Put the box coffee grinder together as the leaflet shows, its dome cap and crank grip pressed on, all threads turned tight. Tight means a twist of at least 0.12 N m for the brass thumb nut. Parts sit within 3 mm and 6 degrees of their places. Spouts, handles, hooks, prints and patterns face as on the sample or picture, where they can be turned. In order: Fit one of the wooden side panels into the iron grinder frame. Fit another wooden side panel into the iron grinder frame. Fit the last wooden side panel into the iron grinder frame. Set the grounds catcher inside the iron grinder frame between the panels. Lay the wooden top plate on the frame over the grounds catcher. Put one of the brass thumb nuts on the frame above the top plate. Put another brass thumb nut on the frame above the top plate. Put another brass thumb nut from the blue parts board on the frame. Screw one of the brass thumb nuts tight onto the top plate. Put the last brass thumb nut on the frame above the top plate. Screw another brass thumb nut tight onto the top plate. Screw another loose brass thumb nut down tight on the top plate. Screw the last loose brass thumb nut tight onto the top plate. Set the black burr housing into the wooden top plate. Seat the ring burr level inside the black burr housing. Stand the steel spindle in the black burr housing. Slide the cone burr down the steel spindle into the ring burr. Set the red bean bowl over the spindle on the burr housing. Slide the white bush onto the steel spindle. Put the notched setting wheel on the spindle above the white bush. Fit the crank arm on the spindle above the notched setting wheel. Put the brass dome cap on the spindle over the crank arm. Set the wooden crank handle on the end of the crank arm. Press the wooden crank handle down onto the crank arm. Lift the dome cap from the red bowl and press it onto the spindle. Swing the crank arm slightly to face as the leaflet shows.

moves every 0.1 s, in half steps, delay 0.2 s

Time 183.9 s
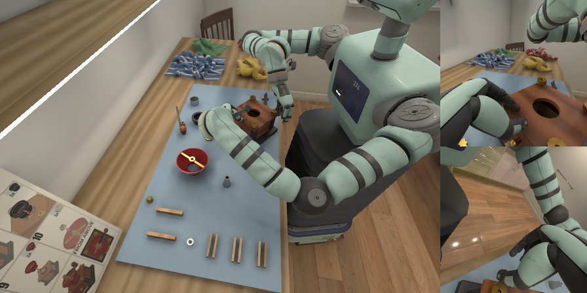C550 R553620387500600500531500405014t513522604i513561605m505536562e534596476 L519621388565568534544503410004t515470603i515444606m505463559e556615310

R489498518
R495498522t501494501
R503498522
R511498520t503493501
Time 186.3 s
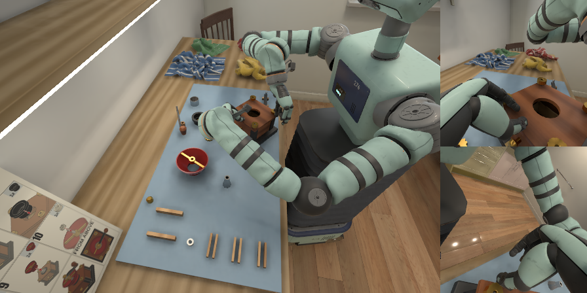C550 R552620385500600500531500405018t511518605i513561605m505536562e534597475 L519621388565568534544503410004t515470603i515444606m505463559e556614310

R476498505
R478498513
R487500518t500497500
R494500514t500494501
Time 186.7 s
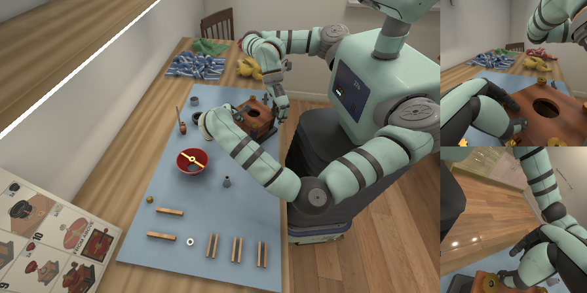C550 R548620387500600500531500405015t513521604i513561605m505536562e534597477 L519621388565568534544503410004t515470603i515443606m505463559e556614310

Rt501490501
Rt501488502
Rt502486502
Rt502484502
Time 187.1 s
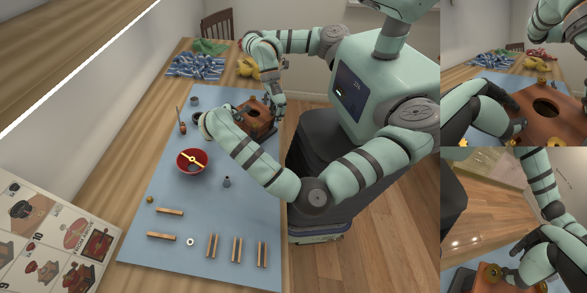C550 R547620388500600500531500405010t512526603i513561605m505536562e535597479 L519621387565568534544503410004t515470603i515443606m505463559e556615310

Rt503483502
Rt503482502
R500500502t503481502
R502500492t504481501
